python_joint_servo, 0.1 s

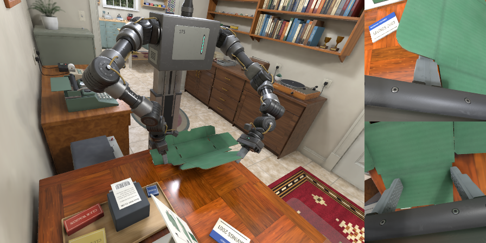R joints 70 41 -122 105 -37 -19 59, 391 -241 16, 2 22 -97, 100 -8 0, 84. L joints 63 14 -79 55 -42 11 14, 650 -1 135, 17 -73 -67, -91 14 -38, 0. Torso joints 830. Base. Camera 1027 -567 668, -72 47 -52, 48 87 13
right.servo_j([1.224, 0.717, -2.121, 1.841, -0.645, -0.334, 1.035])
right.gripper.move(0.084)
left.servo_j([1.102, 0.246, -1.387, 0.967, -0.733, 0.184, 0.251])
left.gripper.move(0.000)
torso.move(0.830)
base.move(0.000, 0.000, 0.000)

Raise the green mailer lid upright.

right.servo_j([1.211, 0.712, -2.123, 1.822, -0.630, -0.332, 1.021])
right.gripper.move(0.083)
left.servo_j([1.145, 0.315, -1.338, 1.172, -0.887, 0.140, 0.395])
